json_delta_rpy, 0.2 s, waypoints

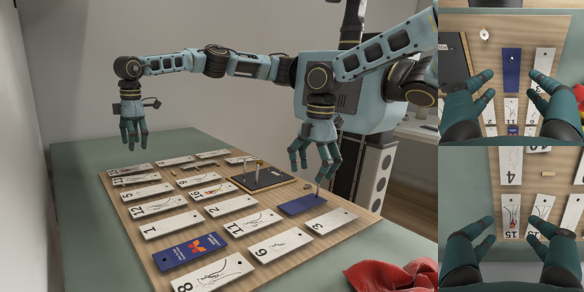R 639 -285 106, 0 0 -100, -2 100 0, 55, tips 19 -36 131, 19 36 131, -19 36 131, -19 -35 131. L 320 130 105, 0 0 -100, -1 100 0, 55, tips 19 36 131, 19 -36 131, -19 -36 131, -19 36 131. Base. Camera 837 515 357, -51 -80 -31, -85 53 3

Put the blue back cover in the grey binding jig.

{"right": {"position": {"x": 0.0, "y": -0.3, "z": -31.8}, "thumb": {"thumb_x": 0.0, "thumb_y": -0.2, "thumb_z": 0.0}, "index": {"index_x": 0.0, "index_y": 0.4, "index_z": 0.0}, "middle": {"middle_x": 0.0, "middle_y": 0.4, "middle_z": 0.0}, "ring": {"ring_x": 0.0, "ring_y": -0.4, "ring_z": 0.0}}, "left": {"position": {"x": 0.0, "y": -0.2, "z": -31.4}, "rotation": {"roll": 0.0, "pitch": -0.1, "yaw": 0.0}, "thumb": {"thumb_x": 0.0, "thumb_y": 0.2, "thumb_z": 0.0}, "index": {"index_x": 0.0, "index_y": -0.4, "index_z": -0.2}, "middle": {"middle_x": 0.0, "middle_y": -0.5, "middle_z": -0.2}, "ring": {"ring_x": 0.0, "ring_y": 0.5, "ring_z": -0.2}}}
